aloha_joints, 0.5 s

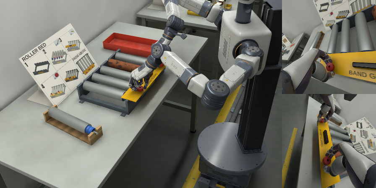R joints 114 28 -101 120 -106 66 -108, 470 7 113, -1 0 -100, 90 44 0, 31, tips 15 23 124, 25 68 126, 6 69 126, -11 43 56, -22 41 51. L joints 90 50 -76 107 62 -84 57, 594 213 113, 0 1 -100, -100 -4 0, 30, tips 15 -24 124, 24 -69 125, 6 -69 125, -10 -43 56, -22 -42 51. Torso joints 569. Base. Camera 629 1476 1032, -2 -80 -60, -100 7 -5
[1.569, 0.872, -1.329, 1.860, 1.088, -1.460, 1.000, 0.32, 0.015, -0.024, 0.124, 0.024, -0.069, 0.125, 0.006, -0.069, 0.125, -0.010, -0.043, 0.056, -0.022, -0.042, 0.051, 1.991, 0.495, -1.755, 2.090, -1.850, 1.146, -1.882, 0.32, 0.015, 0.023, 0.124, 0.025, 0.068, 0.126, 0.006, 0.069, 0.126, -0.011, 0.043, 0.056, -0.022, 0.041, 0.051, 0.569, 0.000, 0.000, 0.000]

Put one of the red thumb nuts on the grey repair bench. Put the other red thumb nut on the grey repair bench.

[1.481, 0.908, -1.213, 1.593, 1.704, -1.241, -0.292, 0.39, 0.015, -0.020, 0.125, 0.024, -0.072, 0.125, 0.006, -0.072, 0.125, -0.010, -0.041, 0.065, -0.022, -0.040, 0.057, 2.060, 0.166, -1.798, 1.904, -1.671, 1.680, -0.936, 0.38, 0.015, 0.021, 0.124, 0.024, 0.073, 0.125, 0.006, 0.073, 0.125, -0.009, 0.039, 0.063, -0.021, 0.040, 0.057, 0.569, 0.000, 0.000, 0.000]
